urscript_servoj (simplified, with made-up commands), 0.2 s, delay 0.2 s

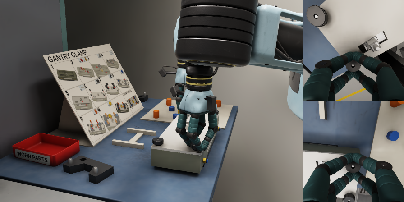R joints 94 46 -96 114 -88 86 -29, 425 -144 77, 0 0 -100, 11 -99 0, 0, tips 19 -5 129, 19 5 130, -19 3 130, -19 -3 129. L joints 108 52 -109 136 -86 79 -42, 329 146 77, 0 1 -100, -55 -84 -1, 0, tips 19 5 130, 19 -5 131, -19 -4 130, -19 5 130. Torso joints 682. Base. Camera 200 834 370, 32 -91 -26, -94 -33 0
right: servoj([1.6454, 0.8084, -1.6733, 1.9865, -1.5417, 1.5008, -0.5053])
right: rq_move(255)
right: set_thumb([0.019, -0.005, 0.129])
right: set_index([0.019, 0.005, 0.130])
right: set_middle([-0.019, 0.003, 0.130])
right: set_ring([-0.019, -0.003, 0.129])
left: servoj([1.8918, 0.9039, -1.9106, 2.3685, -1.4960, 1.3795, -0.7281])
left: rq_move(255)
left: set_thumb([0.019, 0.005, 0.130])
left: set_index([0.019, -0.005, 0.131])
left: set_middle([-0.019, -0.004, 0.130])
left: set_ring([-0.019, 0.005, 0.130])
set_torso([0.682])
set_base([0.000, 0.000, 0.0000])

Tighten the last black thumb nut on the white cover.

right: servoj([1.6660, 0.8061, -1.6927, 1.9847, -1.5333, 1.4893, 0.5881])
right: set_thumb([0.018, 0.019, 0.113])
right: set_index([0.019, -0.032, 0.100])
right: set_middle([-0.019, -0.031, 0.101])
right: set_ring([-0.019, 0.031, 0.101])
left: servoj([1.8584, 0.9094, -1.8694, 2.3585, -1.4937, 1.4031, -1.6339])
left: set_thumb([0.018, -0.021, 0.113])
left: set_index([0.019, 0.032, 0.100])
left: set_middle([-0.019, 0.032, 0.100])
left: set_ring([-0.019, -0.031, 0.101])
set_torso([0.681])
set_base([0.000, 0.000, 0.0002])
